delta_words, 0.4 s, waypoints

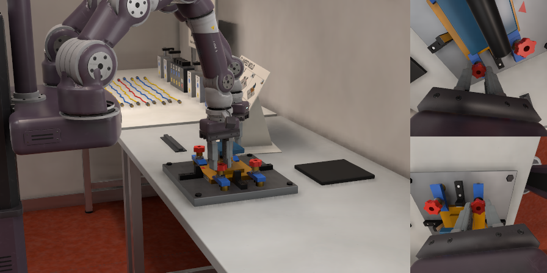R 33 507 1638, 1 100 0, -89 1 -47, 31. L 70 505 1842, 0 100 -1, -92 0 39, 31. Base. Camera 592, 0 26 97, 100 1 0

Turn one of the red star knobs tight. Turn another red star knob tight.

R down 1 away 1 cw 53 close 30 L right 2 cw 54 close 31 B500500500
